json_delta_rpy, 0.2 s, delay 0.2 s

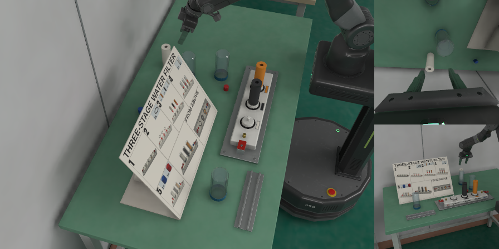R 695 154 205, 35 7 -93, -18 98 0, 60. Base. Camera 304 1333 1248, 19 -58 -79, -96 -29 -1

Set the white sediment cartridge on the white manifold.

{"arm": {"position": {"x": 14.2, "y": -5.3, "z": -25.0}}}
